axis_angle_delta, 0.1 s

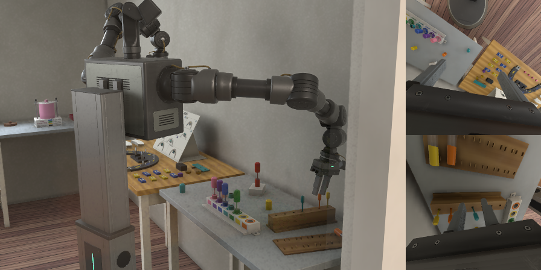R 444 -558 153, -17 16 -97, -96 17 20, 33. L 331 159 501, 0 0 -100, 0 100 0, 110. Base. Camera -1040 -1374 734, 71 67 -21, 68 -73 -2

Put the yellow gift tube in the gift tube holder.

right position: 0.5 -4.1 -1.0; rotation: -0.27 -0.39 -0.88 10.8
base: 0.0 0.0 0.0
